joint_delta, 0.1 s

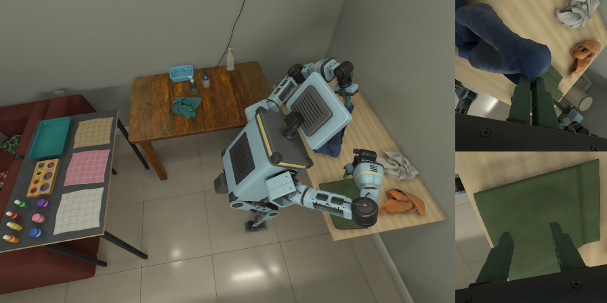R joints 152 42 -111 113 -68 82 -25, 462 -189 985, 1 1 -100, 100 -1 1, 44. L joints 146 38 -71 92 107 -96 -86, 516 146 1210, 31 -34 -89, 45 -77 45, 5. Torso joints 362. Base. Camera -277 -695 2207, 6 55 -83, 98 -17 -4

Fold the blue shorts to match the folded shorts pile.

R500499500501500500501500 L483524498529497497498495
